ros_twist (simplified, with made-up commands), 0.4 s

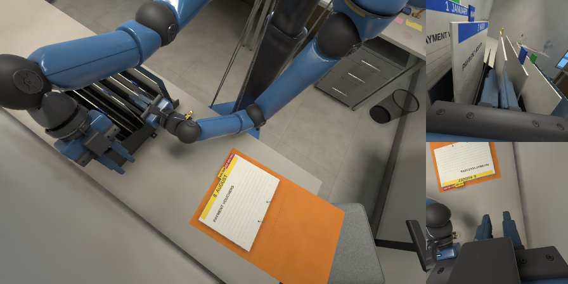R 706 63 319, -10 49 -87, 98 19 -1, 22. L 547 -150 196, 17 -98 -5, -97 -17 18, 7. Base. Camera 681 260 760, -34 -19 -92, -69 71 11

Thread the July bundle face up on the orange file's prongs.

right_twist: {linear: {x: 0.000, y: 0.000, z: 0.000}, angular: {x: 0.00, y: 0.00, z: 0.00}}
right_gripper: {position: 0.022}
left_twist: {linear: {x: 0.003, y: 0.000, z: 0.035}, angular: {x: 0.00, y: 0.00, z: 0.00}}
left_gripper: {position: 0.000}
cmd_vel: {linear: {x: 0.000, y: 0.000}, angular: {z: 0.000}}
